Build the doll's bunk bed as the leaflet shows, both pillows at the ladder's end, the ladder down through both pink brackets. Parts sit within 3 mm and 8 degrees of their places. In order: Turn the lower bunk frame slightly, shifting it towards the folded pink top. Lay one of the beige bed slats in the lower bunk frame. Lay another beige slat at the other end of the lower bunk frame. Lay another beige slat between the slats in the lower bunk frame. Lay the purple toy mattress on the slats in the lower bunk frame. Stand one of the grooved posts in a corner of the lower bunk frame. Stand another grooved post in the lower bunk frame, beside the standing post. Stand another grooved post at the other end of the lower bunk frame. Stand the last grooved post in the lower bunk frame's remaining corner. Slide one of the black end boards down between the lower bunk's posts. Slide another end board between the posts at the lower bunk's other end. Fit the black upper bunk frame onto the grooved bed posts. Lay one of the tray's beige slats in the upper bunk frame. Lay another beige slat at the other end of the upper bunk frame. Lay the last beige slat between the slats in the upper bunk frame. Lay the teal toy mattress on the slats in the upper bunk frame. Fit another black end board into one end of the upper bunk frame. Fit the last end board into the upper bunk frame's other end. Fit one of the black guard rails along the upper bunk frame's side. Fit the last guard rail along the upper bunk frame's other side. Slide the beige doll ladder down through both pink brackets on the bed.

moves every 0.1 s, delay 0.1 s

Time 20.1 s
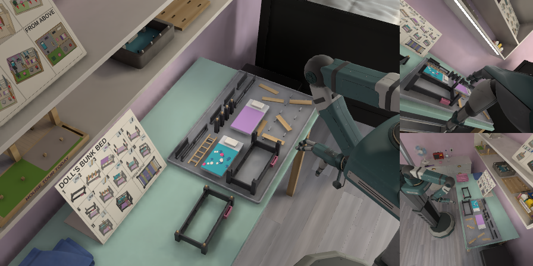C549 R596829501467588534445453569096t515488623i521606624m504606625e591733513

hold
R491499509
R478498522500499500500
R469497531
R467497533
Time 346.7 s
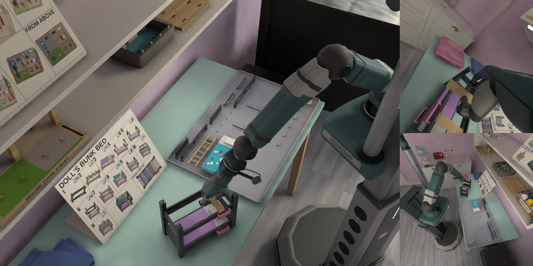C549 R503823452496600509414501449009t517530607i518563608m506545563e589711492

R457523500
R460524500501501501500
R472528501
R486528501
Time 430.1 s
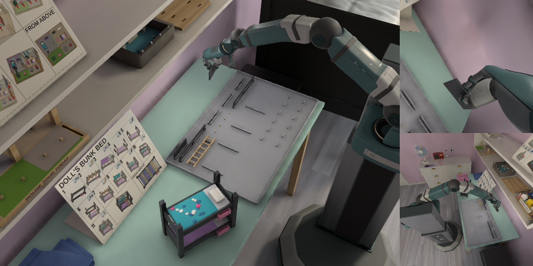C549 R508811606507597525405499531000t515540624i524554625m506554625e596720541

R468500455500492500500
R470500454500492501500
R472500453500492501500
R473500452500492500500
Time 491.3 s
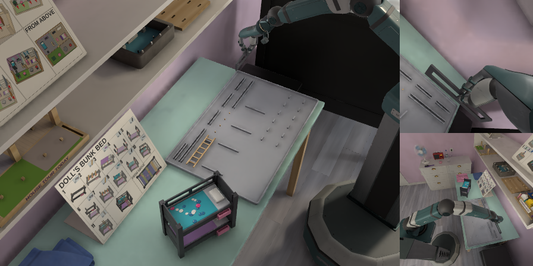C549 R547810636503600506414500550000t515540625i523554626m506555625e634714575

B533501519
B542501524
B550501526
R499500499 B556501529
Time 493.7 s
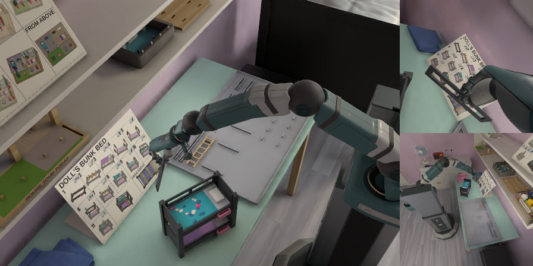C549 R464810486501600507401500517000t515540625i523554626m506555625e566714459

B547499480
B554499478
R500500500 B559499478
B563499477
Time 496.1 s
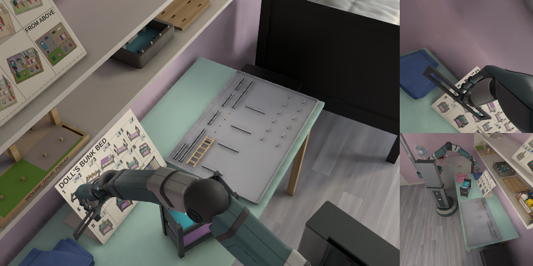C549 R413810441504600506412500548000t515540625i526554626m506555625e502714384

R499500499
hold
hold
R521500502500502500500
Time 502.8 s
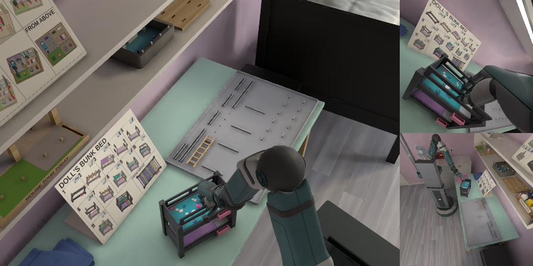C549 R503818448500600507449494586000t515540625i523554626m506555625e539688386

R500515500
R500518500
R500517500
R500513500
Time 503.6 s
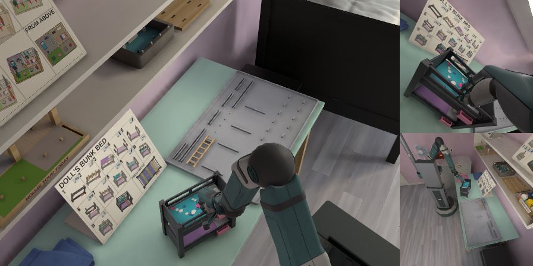C549 R503827448500600507449494586000t515539625i524554626m506555625e536694393

Rt503516494i499492497m499493497
Rt501506498i500497499m500498499
Rt500499500i500501500m500501500
Rt500497500i500503500m500503500
Rt500495500i500505500m500505500
Rt500491499i500512500m500510500
Rt500493499i499508499m500506500
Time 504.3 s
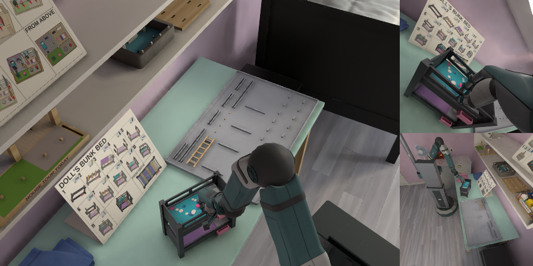C549 R503828448500600507449494586008t515535625i524558626m506559625e536694393

R500500499t500496499i499504499m500503500
R500499499m500499500
R500492500t500501500i500499500
R500483500
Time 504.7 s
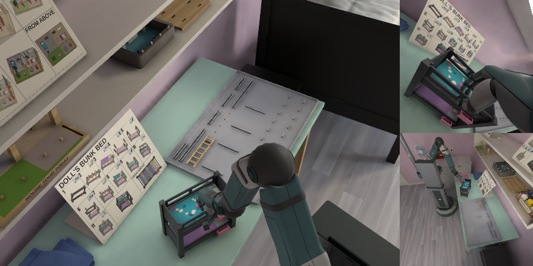C549 R503827448500600507449494586018t515530624i523564625m506563625e536693392

R500474499
R500470499
R500480500
R501493500
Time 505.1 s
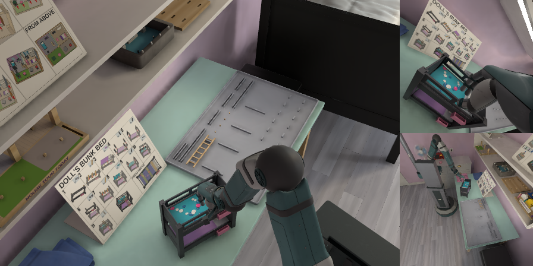C549 R503816448500600507449494586017t515531624i523563625m506563625e540687385

hold
hold
hold
Rt500495502i500506502m500497498
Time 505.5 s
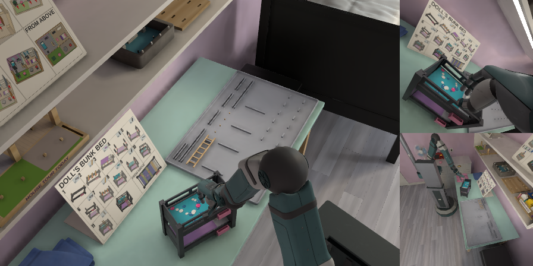C549 R503816448500600507449494586017t515531624i523563625m506563625e540687384

Rt500483503i498520503m499486486
Rt500468501i498534501m499482468
Rt501464498i495534497m500486458
Rt501472496i495523495m501493468
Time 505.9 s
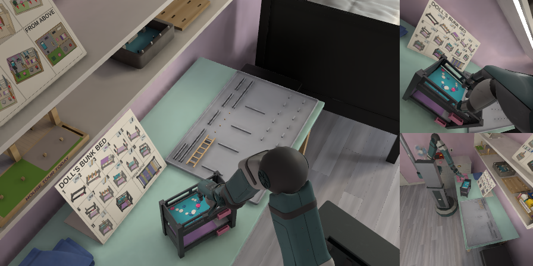C549 R503816448500600507449494586044t515509627i522590628m505546602e540687384

Ri494510497m501499484
Rm501499494
Rm500501496
hold
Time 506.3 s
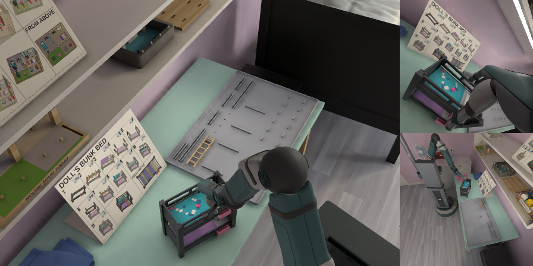C549 R503816448500600507449494586070t515488623i516604624m506543577e540687384

Ri500501500m500501498
hold
B496500501
B490500503
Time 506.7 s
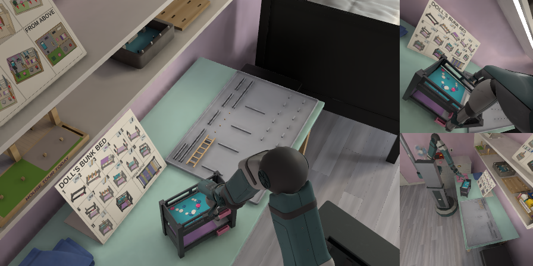C549 R503816448501600507449494586072t516488623i515605624m506544575e541687385

B482500506
B475500508
R500500501 B468500511
B461499513
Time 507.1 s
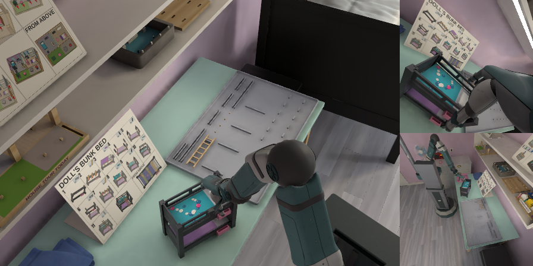C549 R509816454500600507448494585072t516488623i515605624m506544575e547687391

B455499515
B450499515
B444499516
B439499518
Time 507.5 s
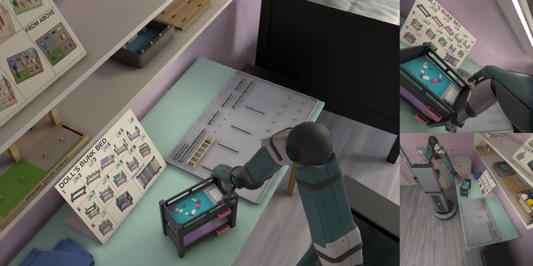C549 R519816466500600507444494582072t516488623i515605624m506544575e560687406

B436499519
B433499520
R499500499 B430499521
B429498522
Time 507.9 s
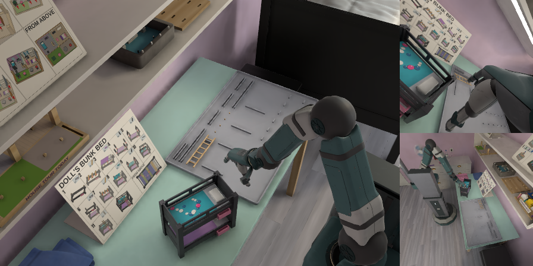C549 R532816484500600507439494579072t516488623i515605624m506544575e577687426

B428498523
B428498521
B428499520
B430499520
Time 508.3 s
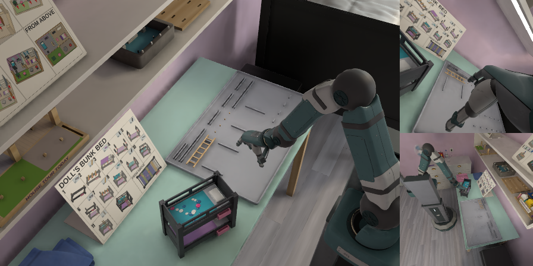C549 R544816504499600507434494575072t516488623i515605624m506544575e593687449

B432499521
B436499520
B439499519
R500500500 B443499517
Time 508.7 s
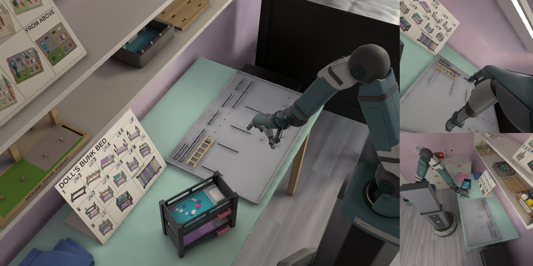C549 R555816523499600507429494570072t516488623i515605624m506544575e606687471

B448499516
B454499514
B460499512
B467499509
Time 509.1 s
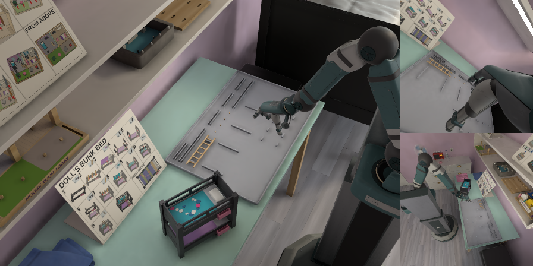C549 R561816537498600507426494567072t516488623i515605624m506544575e615687487

B474500507
B481500504
B488500503
B495500502
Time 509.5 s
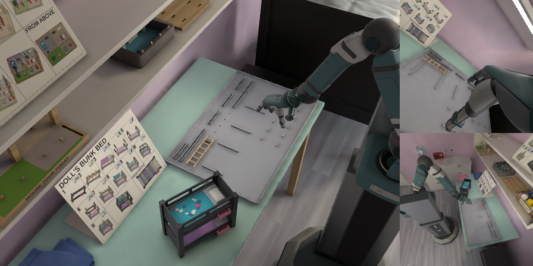C549 R564816543498600506425494566072t516488623i515605624m506544575e619687495

hold
hold
hold
hold
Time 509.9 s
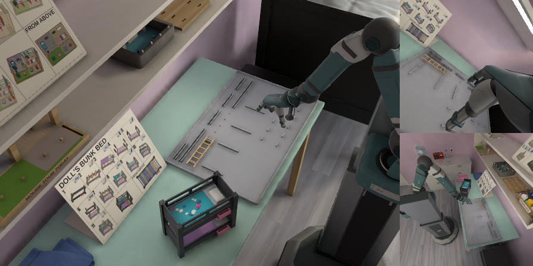C549 R564816543498600507425494566072t516488623i515605624m506544575e619687495

hold
R483514507500498499500t500513501i500492501
R467528514500496499500t500516501i500488501
R460535517500495498500t500515501i500488501
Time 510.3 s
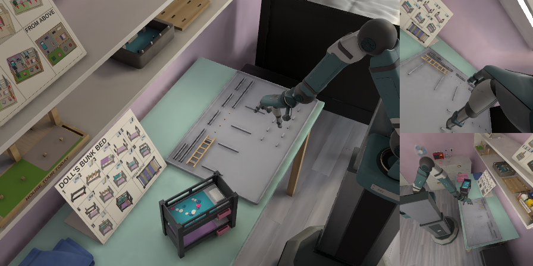C549 R558822546499600506423495564057t516498624i515597626m506544575e613693499

R460533516500495499500t500512500i500493499
R461532515501496499500t500514500i500492499
R461533516501496499500t500514500i500490500
R459534517501496499500t500512500i500489500
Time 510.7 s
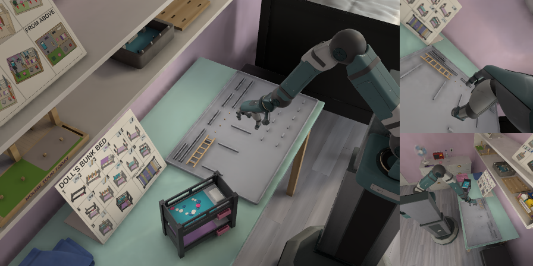C549 R541836554502600506419498558035t516514624i515585625m506544575e600708507

R459533516501496499500t500509500i500488500
R460533516501496499500t500508500i500488500
R460533516501497500500t500508500i500488500
R461533516501497500500t500509500i500488500
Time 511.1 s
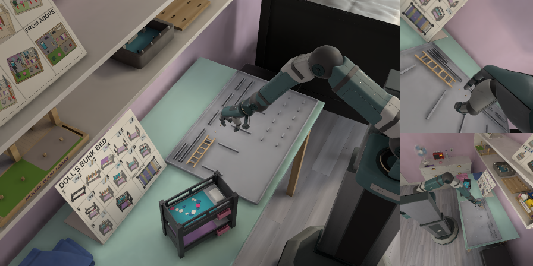C549 R524851561504600507416500554018t515524625i515571626m506544575e590728512

R464533515501497499500t500502499i500496499
R475533510t500509497i501490497m500500498
R486531505501499501500t500501499i500497499m500500499
R494519502t500508498i501491498m500500498
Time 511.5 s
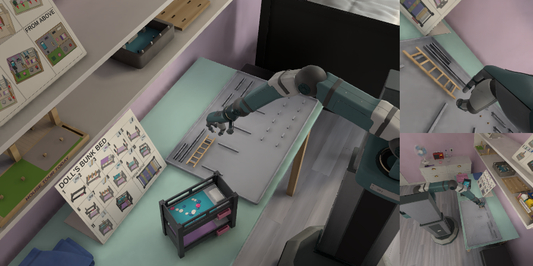C549 R513865566505600507414501551005t516532623i516560624m506544573e585748514

R498506500t501513497i502487496m500500497
Rt501516495i502484494
R500500499500500500500t500495502i499506502m500500502
R500500500t500493502i499507503m500499500
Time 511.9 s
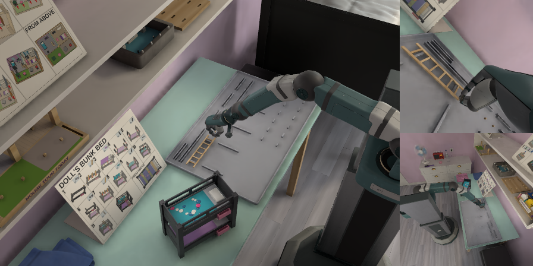C549 R513867566504600508414500551000t516540621i517552622m506544571e585749514

Rt499493502i498508503m500500503
Rt499496502i499505502
hold
hold
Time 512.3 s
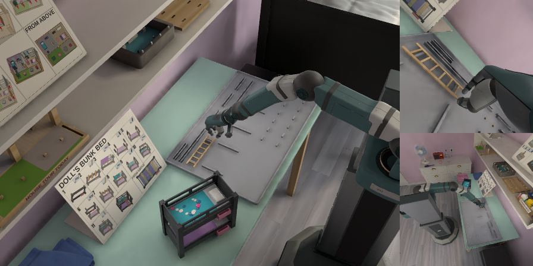C549 R513867566504600508414500551006t515532624i515561625m506544574e585749514

R500499501
hold
hold
hold
R500507500
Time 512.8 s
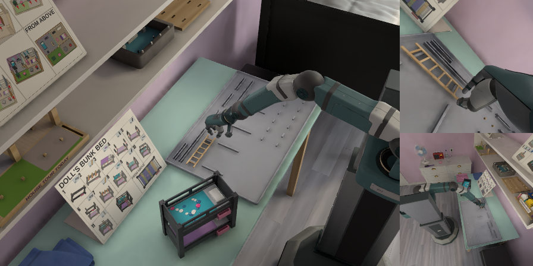C549 R513866566504600508414500551006t515532625i515562626m506544574e585749514

R500513500
R500515500
R499511500
R500507500
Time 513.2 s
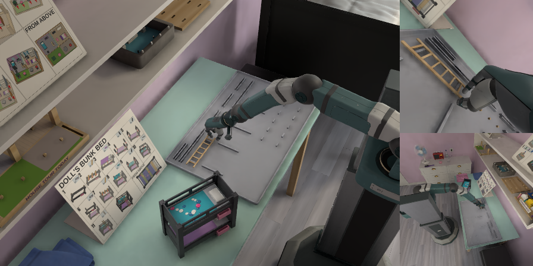C549 R513872567505600508414500551006t515532625i515562626m506544574e585755515

hold
hold
Rt500507500i500495500
hold
Rt500507500i501494500
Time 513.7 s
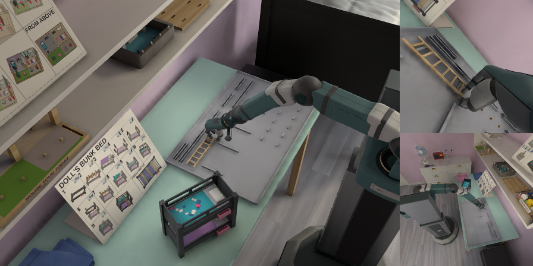C549 R512873567505600508414500551002t515534625i516560626m506544574e585755515

Rt500506500i501494500
R500498499
R500489498t500503499i500497499m500500499
R499478497m500500498
